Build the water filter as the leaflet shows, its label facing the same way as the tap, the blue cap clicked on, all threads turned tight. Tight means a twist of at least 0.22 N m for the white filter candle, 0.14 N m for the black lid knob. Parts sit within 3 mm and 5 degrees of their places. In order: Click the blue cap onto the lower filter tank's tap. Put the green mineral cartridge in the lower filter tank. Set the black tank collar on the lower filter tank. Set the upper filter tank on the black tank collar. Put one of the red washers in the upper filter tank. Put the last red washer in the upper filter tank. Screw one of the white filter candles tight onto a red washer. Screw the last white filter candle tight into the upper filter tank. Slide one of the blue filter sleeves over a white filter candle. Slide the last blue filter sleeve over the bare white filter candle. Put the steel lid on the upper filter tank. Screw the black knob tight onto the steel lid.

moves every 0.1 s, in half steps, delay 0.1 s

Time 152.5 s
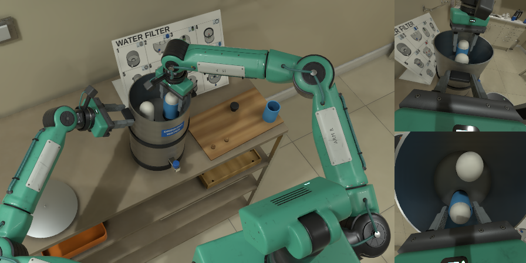C556 R507785463500600500424500565062e595710435 L474776445577547544550500413050e410766332

R504416498
R504422496500496500500
R506442499500490500500
R516462504500482500508
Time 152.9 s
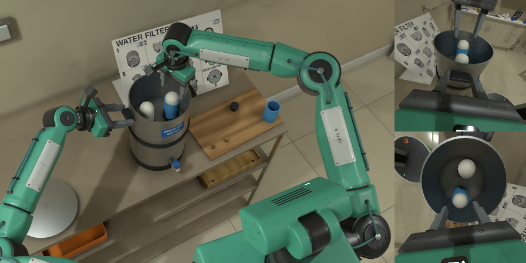C556 R507768463500600500422500563062e595704432 L474776445577547544550500413050e410766332

R531464509500472500500
R555472516500464500500
R574486524500460500500
R589504529500460500500
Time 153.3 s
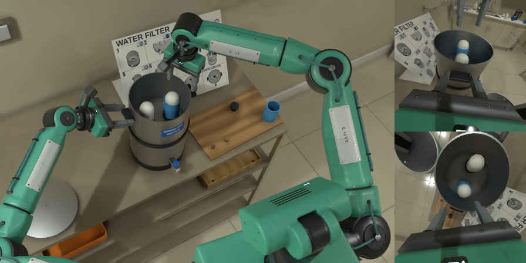C556 R515762466500600500410500544070e601702432 L474776445577547544550500413050e410766332

R597520530500462500500
R601534531500462500500e583520517
R601544531500460500500e579526514
R595552530500460500500e577534514
